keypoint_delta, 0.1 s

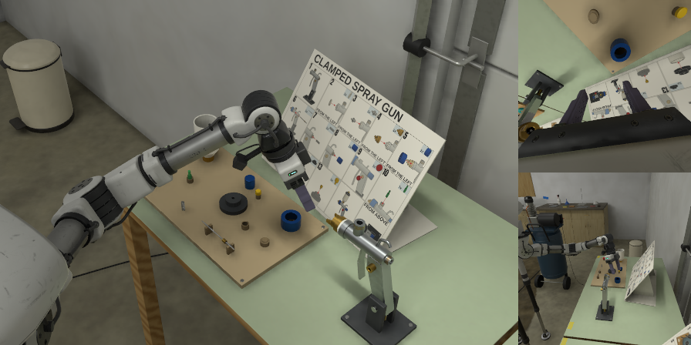R 85 908 989, 38 93 0, -25 10 96, 64. Base. Camera 1030, 0 65 76, 100 1 0

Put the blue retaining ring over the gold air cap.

R516513511480518534421508506 B500500500
